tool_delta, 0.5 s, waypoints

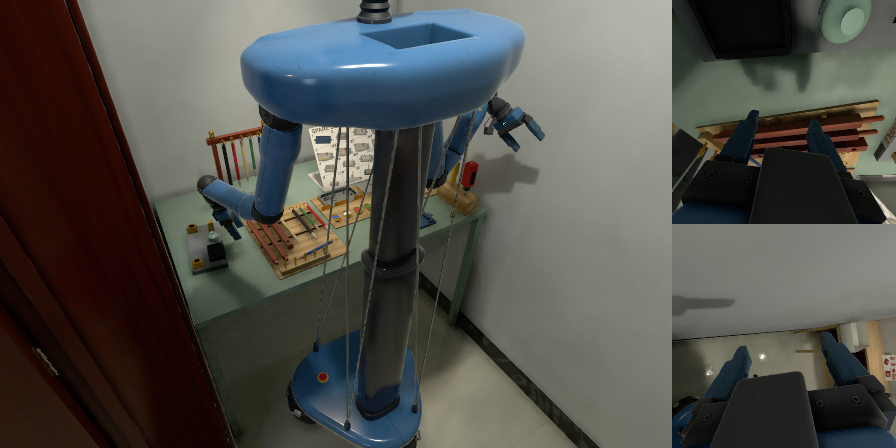R 655 629 1269, 70 64 -31, 37 -70 -61, 94. L -385 966 1213, 32 95 4, -8 -2 100, 65. Base. Camera 1851, -1 61 79, 100 1 0

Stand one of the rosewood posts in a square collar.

R500500500 L465509514519504565500 B500500500
